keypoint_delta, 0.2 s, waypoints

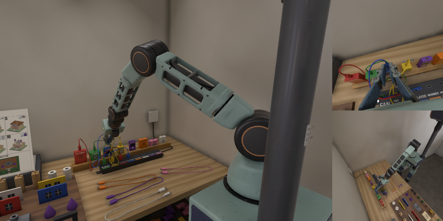R -316 384 979, -38 71 60, 84 -1 54, 12. Camera 518, 0 22 98, 100 0 0

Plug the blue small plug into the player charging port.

R500514500510499507490499494
